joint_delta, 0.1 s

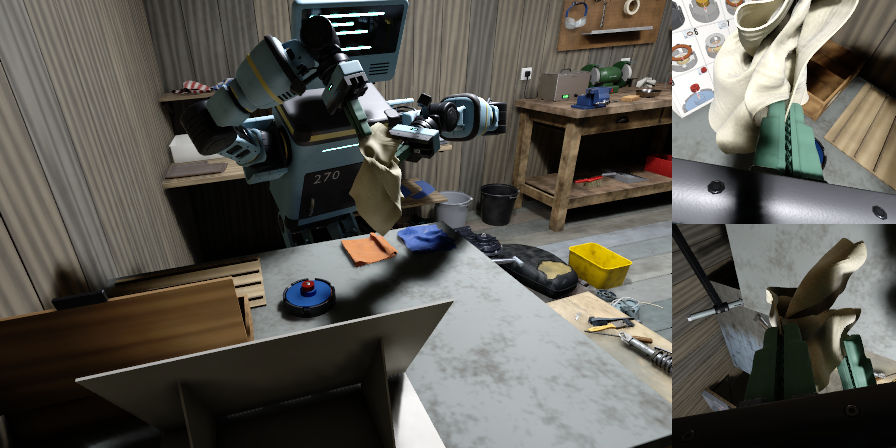R joints 146 35 -73 92 -94 96 146, 577 -167 394, 57 12 -81, -82 1 -58, 3. L joints 128 25 -82 98 -88 28 9, 561 -101 312, 32 -90 -30, -94 -34 4, 2. Torso joints 360. Base. Camera 1261 -553 558, -83 38 -42, 44 89 -7

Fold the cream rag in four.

R493504502506510502513497 L505494509471585554372498 B500500500
